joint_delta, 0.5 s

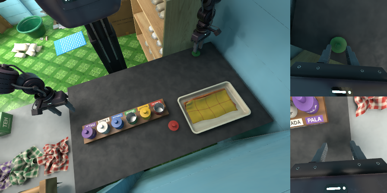R joints 60 87 -104 131 -45 -36 128, 292 -311 113, 20 -3 -98, -14 -99 0, 60. L joints 53 104 -114 106 -23 -7 100, 197 521 52, 12 3 -99, 24 -97 0, 38. Torso joints 816. Base. Camera 654 14 693, -41 10 -91, 40 91 -8

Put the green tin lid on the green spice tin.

L489463477474537493514500 B500500500
